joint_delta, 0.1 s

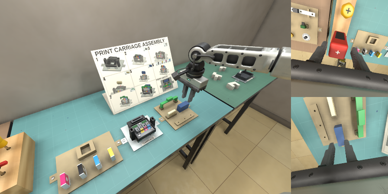R joints 93 59 -101 90 -89 82 -75, 474 -341 82, 0 -1 -100, 96 26 0, 25. L joints 126 73 -110 118 -74 98 59, 355 315 219, 0 0 -100, 25 -97 0, 62. Torso joints 420. Base. Camera 121 -26 452, 73 -23 -65, -30 -95 0

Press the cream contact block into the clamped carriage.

R493475504560491497586500 L527477531480542541469500 B500500500
